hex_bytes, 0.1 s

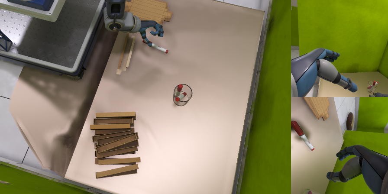R 25 922 541, 46 77 -43, 68 1 74, 48, tips 13 9 104, 20 70 105, 5 69 105, -8 34 55. L 45 606 874, 4 43 -90, -96 26 8, 81, tips 13 10 103, 18 -89 104, 3 -89 105, -11 -90 102. Camera 1091, -1 95 30, 100 2 0

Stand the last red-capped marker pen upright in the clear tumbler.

90387E7C579A8BE7A5685800800800800800800800800800800800800800800800800800800000800800800800800800800800800800800800
